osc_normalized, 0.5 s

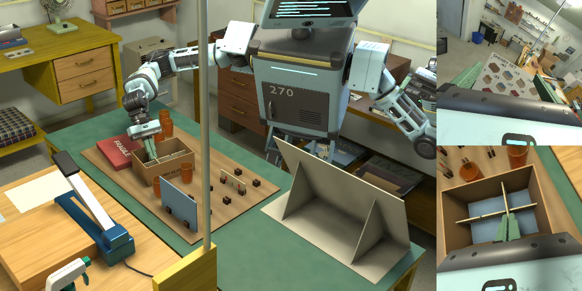R 524 -389 67, 34 50 -80, 83 -56 0, 2. L 355 431 384, 97 -20 -11, -17 -96 24, 110. Base. Camera 1668 386 966, -77 -35 -53, -41 91 0

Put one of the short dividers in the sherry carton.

[-0.003, -0.005, -0.007, -0.001, 0.005, -0.002, 0.99, 0.000, 0.000, 0.000, 0.000, 0.000, 0.000, -1.00, 0.000, 0.000, 0.000]
